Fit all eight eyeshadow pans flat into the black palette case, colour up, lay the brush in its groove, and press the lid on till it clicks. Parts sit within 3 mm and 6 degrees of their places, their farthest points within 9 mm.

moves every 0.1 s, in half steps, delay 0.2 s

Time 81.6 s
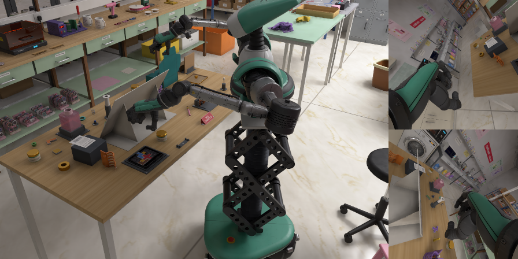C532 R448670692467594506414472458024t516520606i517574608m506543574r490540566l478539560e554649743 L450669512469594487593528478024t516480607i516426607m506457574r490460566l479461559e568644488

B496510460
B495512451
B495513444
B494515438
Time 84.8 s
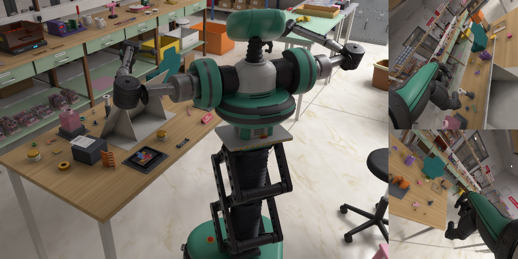C532 R588670712494594533431473567024t516520606i517574608m506543574r490540566l478539560e672649632 L419670648477594525511528405024t516480607i516426607m506457574r490460566l479461559e439644528

B488524424
B488525421
B488526419
B488527418
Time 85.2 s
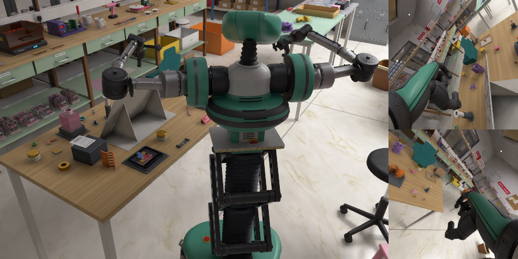C532 R609670695501594533446472580024t516520606i517574608m506543574r490540566l478539560e674649600 L431669669483594529491528404024t516480607i516426607m506457574r490460566l479461559e424644546

B487527418
B488526419
B488525422
B489524426
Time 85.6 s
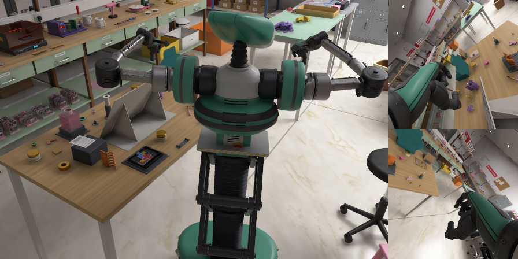C532 R627670671509594532467472590024t516520606i517574608m506543574r490540566l478539560e668649563 L448669688490594532468528409024t516480607i516426607m506457574r490460566l479461559e412644571

B489522432
B490520438
B491517445
B493515453
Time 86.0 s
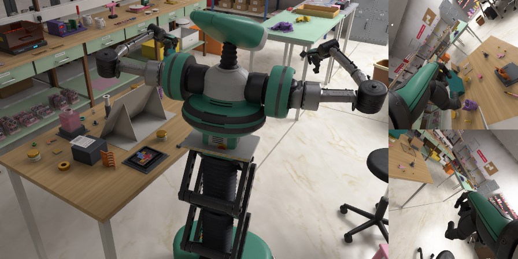C532 R638670647516594530487472595024t516520606i517574608m506543574r490540566l478539560e654649532 L466669702497594534449528418024t516480607i516426607m506457574r490460566l479461559e407644596

B494512463
B495509472
B497505482
B499502492
